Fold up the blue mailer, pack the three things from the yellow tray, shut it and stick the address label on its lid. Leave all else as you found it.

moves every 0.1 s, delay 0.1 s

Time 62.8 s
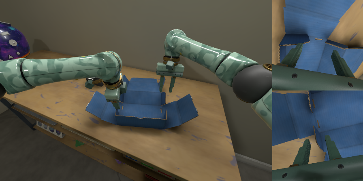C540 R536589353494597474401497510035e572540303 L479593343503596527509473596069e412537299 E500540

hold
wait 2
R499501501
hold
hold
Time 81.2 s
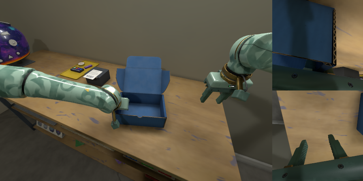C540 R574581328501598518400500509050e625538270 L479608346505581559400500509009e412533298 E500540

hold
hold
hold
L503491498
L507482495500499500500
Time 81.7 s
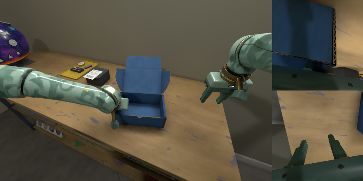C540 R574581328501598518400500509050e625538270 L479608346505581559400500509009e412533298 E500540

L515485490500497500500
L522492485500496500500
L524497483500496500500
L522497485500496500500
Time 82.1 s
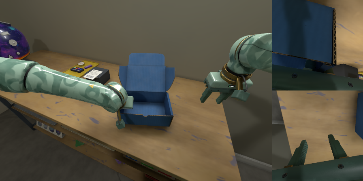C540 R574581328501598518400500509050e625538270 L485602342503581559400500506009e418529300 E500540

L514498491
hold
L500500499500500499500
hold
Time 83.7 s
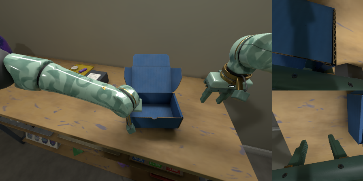C540 R574581328501598518400500509050e627538272 L491601338501581559400500502009e426528300 E500540

B509562457
B509565455
B510568453
B511569451
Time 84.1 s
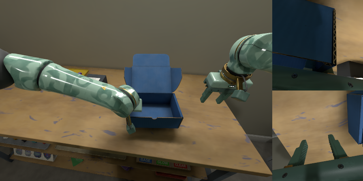C540 R574581328501598518400500509050e627538272 L491601338501581559400500502009e426528300 E500540

B511571451
B511571451
B511571451
B511569451
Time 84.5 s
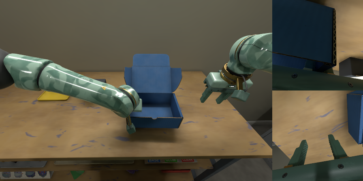C540 R574581328501598518400500509050e628538272 L491601338501581559400500502009e427528299 E500540

B511567453
B510565455
B509562457
B508558459
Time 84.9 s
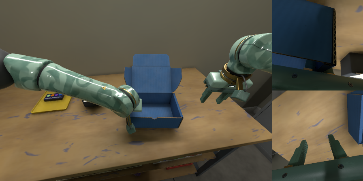C540 R574581328501598518400500509050e627538272 L491602338501581559400500502009e426528300 E500540

B508553463
B507548467
B506542471
B504536475
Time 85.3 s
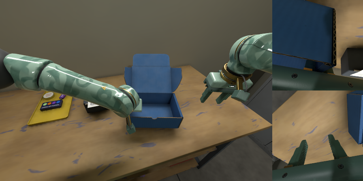C540 R574581328501598518400500509050e627538271 L491602338501581559400500502009e426528300 E500540

B504530479
B503524483
B502517488
B501509494
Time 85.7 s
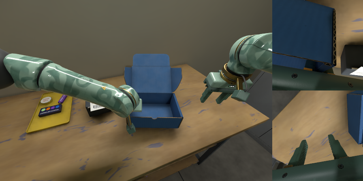C540 R574581328501598518400500509050e626538270 L491602338501581559400500502009e425528301 E500540

hold
hold
hold
hold
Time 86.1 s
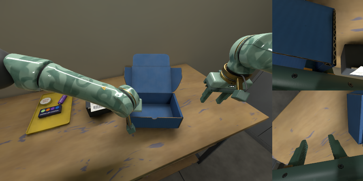C540 R574581328501598518400500509050e625538270 L491602338501581559400500502009e424528301 E500540

L500508499
L500516499
L500515500
L500511500500500500521
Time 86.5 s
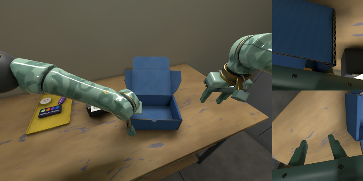C540 R574581328501598518400500509050e625538270 L491606338501581559400500502009e425530302 E500540

hold
L500501499
hold
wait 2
L498484498498500500500
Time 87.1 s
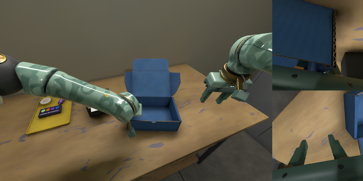C540 R574581328501598518400500509050e625538270 L491608338501581559400500502030e426532302 E500540

L496468496495500500504
L489456489490500500500
L480451484487500500510
L462459486489499500500
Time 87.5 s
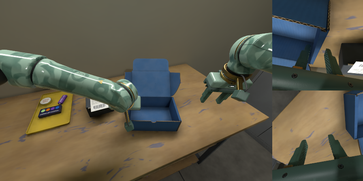C540 R574581328501598518400500509050e625538270 L489597336501585552400500502034e421524300 E500540

L444473493492499500500
L435485503493499500500
L434491513493499500500
L436496520493499500500
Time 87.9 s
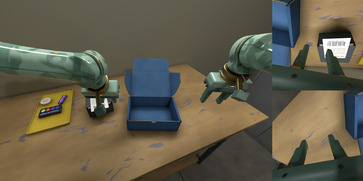C540 R574581328501598518400500509050e625538270 L467583334501592540400501501040e400518289 E500540

L437499525493499501500
L438501527494498501500
L438501527494498500500
L438501527494499500500
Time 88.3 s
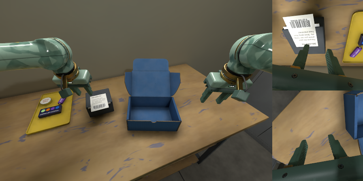C540 R574581328501598518400500509050e625538270 L440583344500595530400501499040e386524279 E500540

L438501528494499501500
L438502528494499501500
L440504527494499501500e508504509
L447514523495499501500
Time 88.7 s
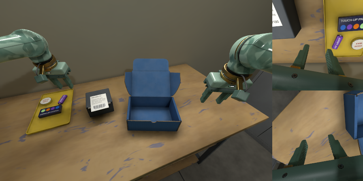C540 R574581328501598518400500509050e625538270 L413584355500598520400501498040e383528278 E500540

L458524519497499501500
L476533511
L492534504500499501500
L500521501
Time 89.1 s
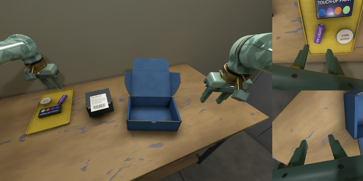C540 R574581328501598518400500509050e625538270 L395593363500599514400501497040e387534283 E500540

L501507500
hold
hold
hold
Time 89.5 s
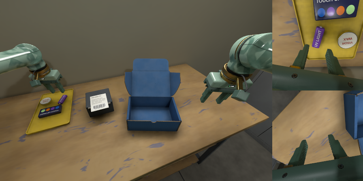C540 R574581328501598518400500509050e625538270 L394599363500599514400500496040e388537284 E500540

hold
L501498500
hold
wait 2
L501507495500501500500
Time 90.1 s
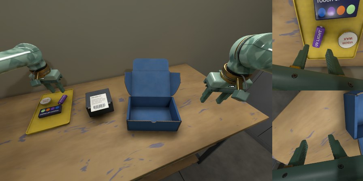C540 R574581328501598518400500509050e625538270 L395599363500599514400500496040e388536284 E500540

L502516491500502500500
L501523493
L500526497
L501521499
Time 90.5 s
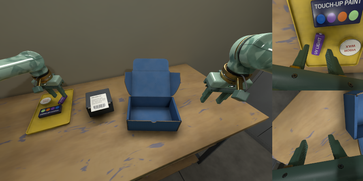C540 R574581328501598518400500509050e625538270 L395607361500599514400500498040e386539283 E500540

L501514500
L500507499
L499502499500500500479
hold
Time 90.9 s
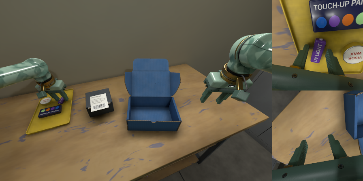C540 R574581328501598518400500509050e625538270 L395612361500599514400500498040e386542283 E500540

hold
hold
L500497500
L500488500500500500495
L501476499
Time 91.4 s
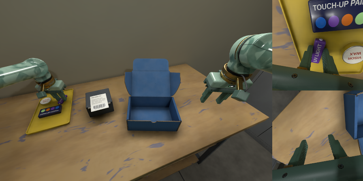C540 R574581328501598518400500509050e625538270 L395612361500599514400500498023e386542283 E500540

L500460499e498480497
L502447498e499474497
L514443493e498473494
L527450487e498474493
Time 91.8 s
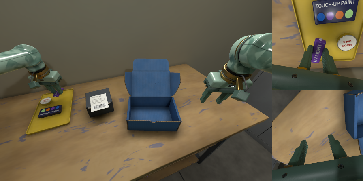C540 R574581328501598518400500509050e625538270 L396596361500599514400500498023e385535282 E500540

L543468481
L555486477499501500500
L561496474
L562500473
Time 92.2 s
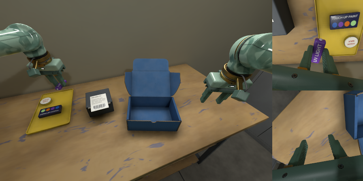C540 R574581328501598517400500509050e625538270 L413581354499599514400499499023e385526279 E500540

L562501473499501499500
L562502473
L562502474
L562501474e527485516
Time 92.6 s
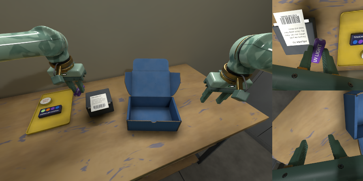C540 R574581328501598518400500509050e625538270 L439581343499599514400500499023e390521283 E500540

L563501476499501499500e534484518
L565501480
L565502485500501500500
L566502490
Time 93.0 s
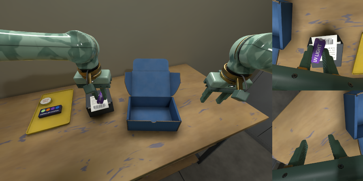C540 R574581328501598518400500509050e625538270 L466582334500599514400500500023e405515291 E500540

L566502494500501499500
L563504497
L547512499
L527519499
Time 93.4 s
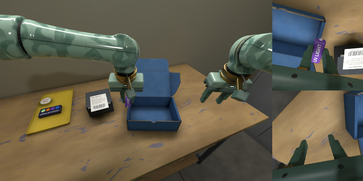C540 R574581328501598518400500509050e625538270 L494583331500599514400499501023e429514298 E500540

L511514499
L503505500
hold
hold
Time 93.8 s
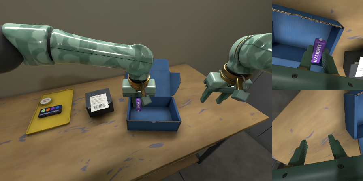C540 R574581328501598518400500509050e625538270 L502589331500599514400500501023e435517300 E500540

L499512500
L498526500
L499535500
L500539500
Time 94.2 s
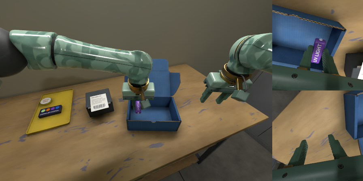C540 R574581328501598518400500509050e625538270 L501594331500599514400500501023e435520301 E500540

L500535499
L500527499
L500519499
L500513499500500500510
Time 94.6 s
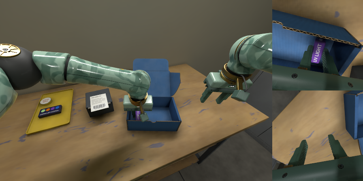C540 R574581328501598518400500509050e625538270 L501609331500599514400500501023e436529303 E500540

L500507499500500500509
hold
hold
hold
hold
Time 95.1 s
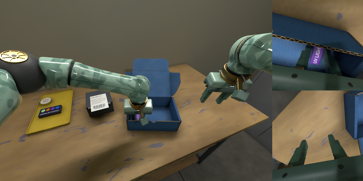C540 R574581328501598518400500509050e625538270 L501613331500599514400500502032e437532303 E500540

L499488500
L499474500
L500457499
L499445499500501500500
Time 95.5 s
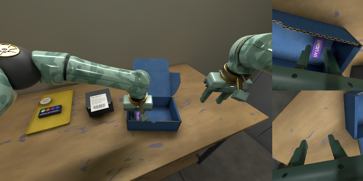C540 R574581328501598518400500509050e625538270 L501606331501599514400500501032e436529303 E500540

L487444499500503500500
L473452499500505500500
L455471500500507500500
L440488501500510501506
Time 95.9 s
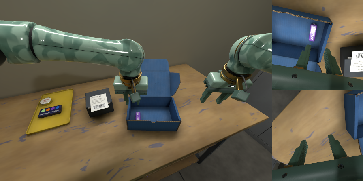C540 R574581328501598518400500509050e625538270 L493584331502599515400501507032e428516299 E500540

L434497504499511501500
L434499506499512500504
L435500509500512500500
L435501513500511501504
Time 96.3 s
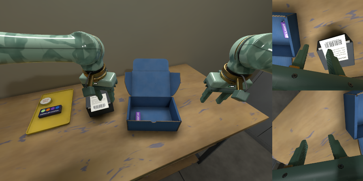C540 R574581328501598518400500509050e625538270 L465582333504599513403501524042e404518291 E500540

L435502515500511501500
L436501517500511501504
L436501517501511501500
L437501518501511500504
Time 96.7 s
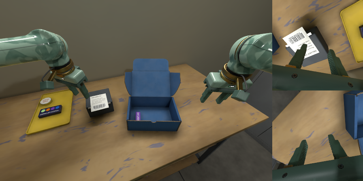C540 R574581328501598518400500509050e625538270 L438582339506599512408501540050e386526281 E500540

L436502518500511501500
L437501518500511501504
L438500518501511501500
L437501518501511501504e498505498
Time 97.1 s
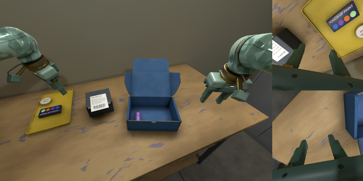C540 R574581328501598518400500509050e625538270 L410583347508599511416501555058e379531274 E500540

L436501518501511501500e503504504
L438504517501511501504e508505511
L448515515501509501500
L458527513501507501503
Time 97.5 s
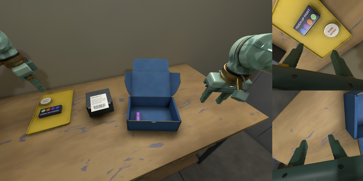C540 R574581328501598518400500509050e625538270 L383585354510599510427501568066e380534276 E500540

L476534508501504501500
L492533503
L500520500
L501506500
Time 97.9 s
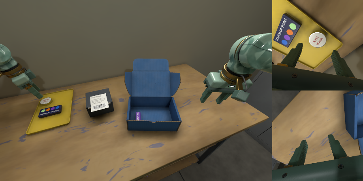C540 R574581328501598518400500509050e625538270 L374598357511599509431501572069e384541281 E500540

hold
hold
L501510499
L501520499
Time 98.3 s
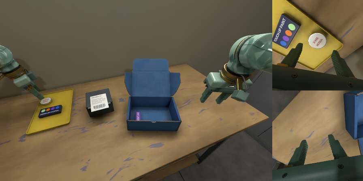C540 R574581328501598518400500509050e625538270 L374599357510599510431500572069e384542281 E500540

L501524499
L501524499
L501519499
L500513500
